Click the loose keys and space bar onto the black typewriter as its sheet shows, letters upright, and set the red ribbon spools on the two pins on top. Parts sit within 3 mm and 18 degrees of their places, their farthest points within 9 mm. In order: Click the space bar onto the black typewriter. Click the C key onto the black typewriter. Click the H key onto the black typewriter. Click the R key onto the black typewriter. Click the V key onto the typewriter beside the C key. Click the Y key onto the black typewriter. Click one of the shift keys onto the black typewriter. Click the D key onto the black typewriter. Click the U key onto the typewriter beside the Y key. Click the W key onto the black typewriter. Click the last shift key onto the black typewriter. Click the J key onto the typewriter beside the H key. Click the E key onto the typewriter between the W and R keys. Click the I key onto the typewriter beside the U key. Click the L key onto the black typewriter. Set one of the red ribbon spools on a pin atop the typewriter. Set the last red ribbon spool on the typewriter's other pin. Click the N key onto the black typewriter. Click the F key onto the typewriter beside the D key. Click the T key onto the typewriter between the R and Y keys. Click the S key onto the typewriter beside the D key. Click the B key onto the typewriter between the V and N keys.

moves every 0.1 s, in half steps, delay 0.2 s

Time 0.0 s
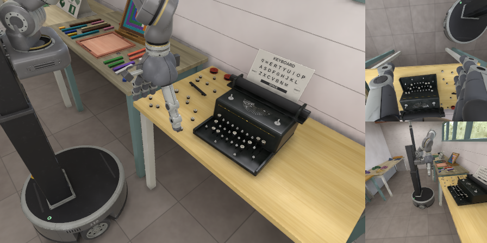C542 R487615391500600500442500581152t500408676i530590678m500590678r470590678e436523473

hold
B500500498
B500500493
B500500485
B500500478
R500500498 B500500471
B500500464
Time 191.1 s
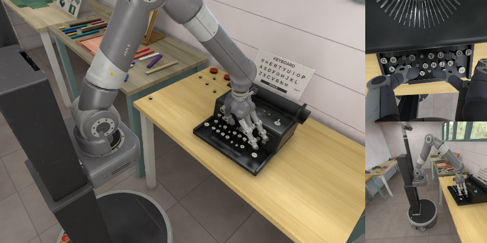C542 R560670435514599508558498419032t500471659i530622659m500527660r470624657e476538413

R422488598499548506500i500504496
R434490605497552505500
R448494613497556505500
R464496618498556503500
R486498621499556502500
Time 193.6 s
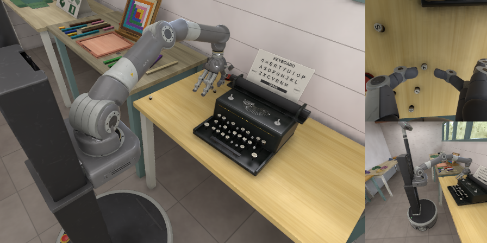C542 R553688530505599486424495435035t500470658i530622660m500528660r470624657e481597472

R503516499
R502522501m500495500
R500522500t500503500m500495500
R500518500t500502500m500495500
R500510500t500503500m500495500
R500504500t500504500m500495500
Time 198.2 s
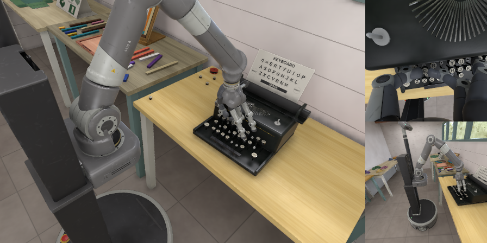C542 R558672447514599504559495419009t500481658i530611667m500513660r470611668e475541422

hold
R501504503
R501506505
R503508506
R502508504
R502508501500502500500
R500508500
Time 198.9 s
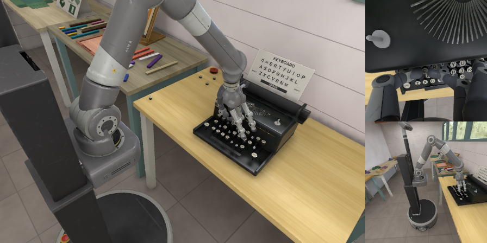C542 R558674448514599504559495419009t500481658i530611667m500513660r470611668e476542423

R500506500
hold
hold
hold
Rt500501499m500498499
R500502500t500501500m500499500
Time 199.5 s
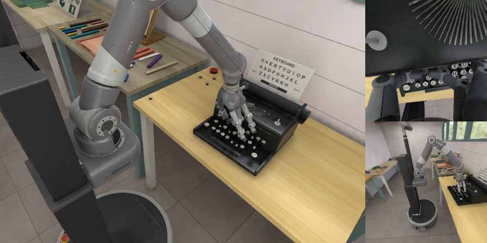C542 R558675448514599504558495419009t500481658i530611667m500513660r470611668e477542423

R500498500t500498500m500502500
R500494500t500497500m500503500
Ri500501499m500504500r500501499
Rt500500499i500507495m500504500r500507495
Rt500501500i500510493m500502500r500510492
Ri500510493r500510492
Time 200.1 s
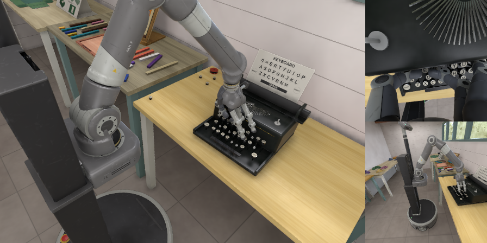C542 R558675448514599504558495419015t500478658i530611667m500516660r470611667e477542423

R500500500501500498500t500505500i500508493m500495500r500509493
R500500500506502490500t500506500
R502498501513504482500m500495500
R502498501516506479500t500504500m500495500
R503500499516506479500t500504500m500495500
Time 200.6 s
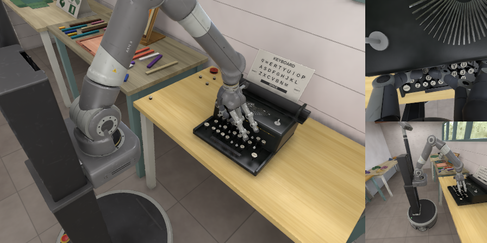C542 R559675448519598507557495418007t500483658i530623658m500514660r470625657e475540421

R501504498510504487500t500504500m500495500
R498510499t500504500
R502512501501500498500t500504500
R500514500t500500499i500500501m500497499r500498501
R501514498t500499500i500498502r500497503
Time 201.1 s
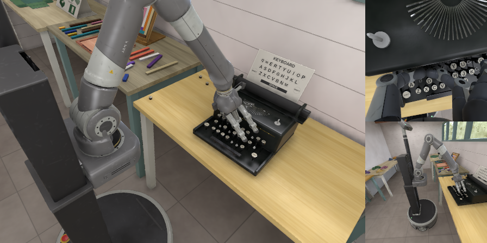C542 R559675448531594515553496416000t500488658i530624657m500508660r470625657e473538417

R501512498i500495504r500495505
R500502500t500500501i500494505r500494505
R498496499i500495505r500497503
R500494500i500496504r500498501
R500496500i500496503m500498499r500498501
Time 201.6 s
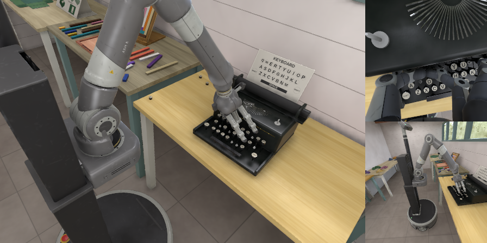C542 R559675448531594515553496416000t500487657i530620661m500507660r470619662e473538417

Ri500500499
Ri500501499r500498502
R499498502i500501500r500499501
R496486502500498500500t500497500i500501499m500504500r500501499
R490472506497494501500t500489502i500504497m500513500r500505496
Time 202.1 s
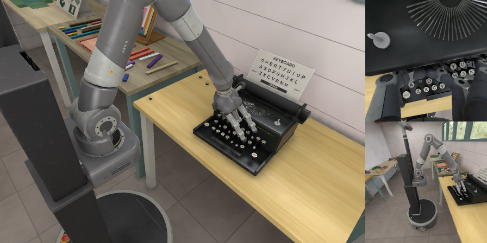C542 R559675448531594515553496416000t500487658i530618663m500507660r470617664e473538417

R473454519494484499500t500484502i500507494m500519500r500508493
R456440537490472497500t500486501m500517500r500507494
R440432548486460496500m500510500
R430430557483452497500t500496499i500502498
R428434565481448496500t500498499i500503497
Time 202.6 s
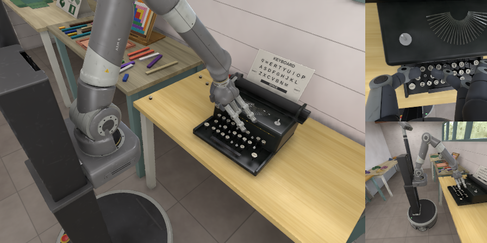C542 R553665453530594515563492423026t500474659i530623659m500524660r470623658e464534414

R430438568481444496500
R432444574480438498500
R434450578480436498500
R443458583479432497500
R450466587479428497500
